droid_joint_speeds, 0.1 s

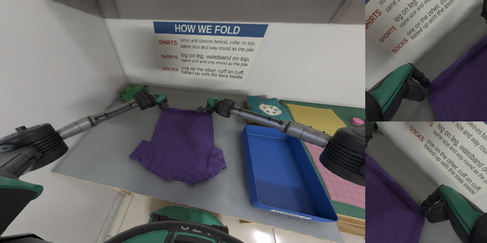R joints 73 27 -91 76 23 -41 67, 653 -55 27, 25 5 -97, 94 21 25, 0, tips 15 37 125, 22 51 126, 5 52 126, -13 48 122, -28 50 109. L joints 57 44 -66 80 34 -34 39, 653 211 26, 24 -5 -97, -95 19 -25, 0, tips 15 -37 124, 21 -52 126, 7 -50 127, -13 -48 122, -28 -50 109. Torso joints 258. Base. Head 9 43. Camera 129 13 528, 64 11 -76, 15 -99 -2

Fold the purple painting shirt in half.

[0.00, 0.00, 0.00, 0.00, 0.00, 0.00, 0.00, 0.78, -0.009, -0.147, 0.029, 0.005, 0.105, 0.007, 0.003, 0.072, 0.010, 0.000, 0.067, -0.005, 0.008, 0.059, -0.004, 0.00, 0.00, 0.00, 0.00, 0.00, 0.00, 0.00, 0.76, -0.009, 0.138, 0.024, 0.002, -0.095, 0.011, 0.000, -0.082, 0.003, 0.000, -0.101, -0.001, 0.008, -0.059, -0.004, 0.000, 0.000, 0.000, 0.00, 0.00, 0.00]
